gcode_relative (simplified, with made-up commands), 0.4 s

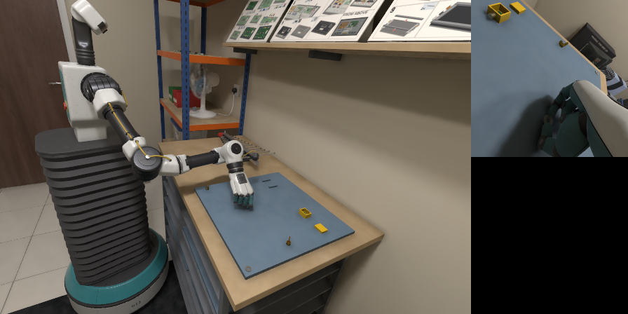R 366 -641 8, 0 0 -100, -21 -98 0, 5, tips 18 32 107, 18 60 108, 7 44 65, -10 41 58, -22 41 53. Base. Camera -132 -1132 542, 60 68 -42, 77 -63 9

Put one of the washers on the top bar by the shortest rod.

G91 G1 X0.9 Y2.0 Z10.1 A-0.2 B-0.5 C-0.1 S0.0
M100 (ring) -0.9 1.3 -1.1
